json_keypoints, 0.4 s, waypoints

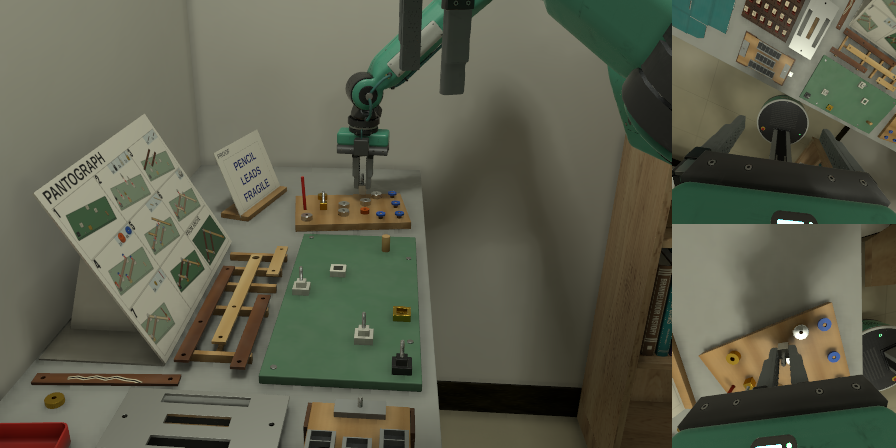R 358 -692 838, 0 -1 -100, -93 37 -1, 15. L 493 73 1237, 0 0 -100, 0 -100 0, 110. Base. Camera 723 698 1361, -20 -90 -40, -98 21 0
{"right": {"points": [357.7, -690.0, 957.7, 374.2, -698.0, 837.9, 341.8, -685.2, 837.6]}, "left": {"points": [493.5, 72.2, 1357.1, 493.2, 7.5, 1236.9, 493.1, 137.5, 1237.3]}, "base": [0.0, 0.0, 0.000]}

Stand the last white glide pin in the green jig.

{"right": {"points": [418.3, -539.5, 981.9, 427.8, -544.4, 862.0, 409.0, -537.6, 861.9]}, "left": {"points": [493.3, 73.0, 1357.1, 493.0, 8.2, 1237.0, 493.0, 138.2, 1237.2]}, "base": [0.1, 0.0, 0.000]}
